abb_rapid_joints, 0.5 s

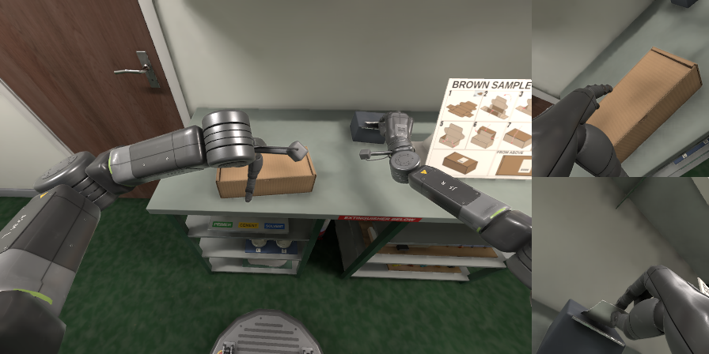R joints 60 49 -70 75 -48 -36 120, 724 -362 955, 86 -10 -50, 50 -6 87, 0, tips 15 42 123, 17 52 125, 6 45 63, -10 43 56, -22 42 51. L joints 77 27 -67 123 45 -105 75, 440 49 981, 3 1 -100, -100 7 -3, 96, tips 11 30 114, 25 -133 108, 4 -150 106, -15 -122 113, -33 -107 96. Torso joints 270. Base. Head 3 45. Camera 103 3 1357, 66 4 -75, 6 -100 0
T_ROB_R: MoveAbsJ [60.3,48.6,-70.1,75.1,-47.9,-36.1,119.8], vmax, fine, tool0;
T_ROB_R: g_MoveTo 0.0;
T_ROB_R: Set_thumb [15.0,41.6,123.3];
T_ROB_R: Set_index [16.6,51.6,125.4];
T_ROB_R: Set_middle [6.3,44.9,62.5];
T_ROB_R: Set_ring [-10.0,43.3,55.6];
T_ROB_R: Set_little [-21.7,41.7,50.6];
T_ROB_L: MoveAbsJ [76.8,27.0,-67.1,122.5,44.8,-104.8,74.6], vmax, fine, tool0;
T_ROB_L: g_MoveTo 96.0;
T_ROB_L: Set_thumb [10.8,29.7,114.4];
T_ROB_L: Set_index [25.0,-132.9,108.3];
T_ROB_L: Set_middle [4.1,-149.8,105.8];
T_ROB_L: Set_ring [-14.8,-122.1,112.6];
T_ROB_L: Set_little [-33.0,-107.4,95.9];
Set_torso [269.7];
Set_base [0.0,0.0,0.0];
Set_head [3.2,45.3];

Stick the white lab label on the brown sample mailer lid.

T_ROB_R: MoveAbsJ [62.8,53.9,-70.6,84.9,-38.3,-38.5,111.5], vmax, fine, tool0;
T_ROB_R: g_MoveTo 0.5;
T_ROB_R: Set_thumb [16.3,53.0,118.7];
T_ROB_R: Set_index [19.4,37.6,119.5];
T_ROB_R: Set_middle [6.3,44.9,62.4];
T_ROB_R: Set_ring [-10.1,43.6,55.3];
T_ROB_R: Set_little [-21.3,41.7,50.6];
T_ROB_L: MoveAbsJ [76.9,27.0,-67.0,122.6,44.9,-104.9,74.6], vmax, fine, tool0;
T_ROB_L: Set_thumb [10.4,29.7,114.2];
T_ROB_L: Set_index [25.1,-133.1,108.6];
T_ROB_L: Set_ring [-15.8,-130.4,109.5];
T_ROB_L: Set_little [-33.8,-113.2,93.9];
Set_base [0.2,0.1,0.0];
